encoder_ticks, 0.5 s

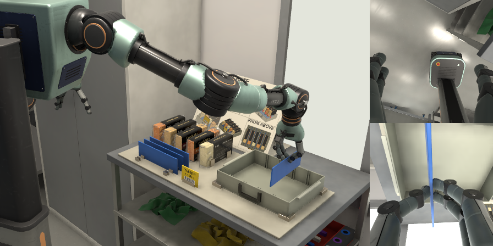R joints -1 66 62 75 -67 -102, 412 -691 161, 21 1 -98, 28 96 7, 0, tips 0 -8 144, 12 7 146, -12 7 146. L joints 22 -4 88 -4 -110 90, 524 213 161, -1 0 -100, 0 -100 0, 126, tips 0 75 145, 12 -74 147, -12 -74 147. Torso joints 904. Base. Camera -910 -841 843, 86 33 -40, 36 -93 1
2035,2794,2748,2902,1290,892,0,0,-8,144,12,7,146,-12,7,146,2294,2006,3050,2005,796,3073,126,0,75,145,12,-74,147,-12,-74,147,904,0,0,2048

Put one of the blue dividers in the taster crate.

2103,2767,2674,2850,1272,907,0,0,16,130,12,-12,136,-12,-12,136,2294,2006,3051,2004,796,3073,126,0,75,145,12,-74,147,-12,-74,147,904,0,0,2048
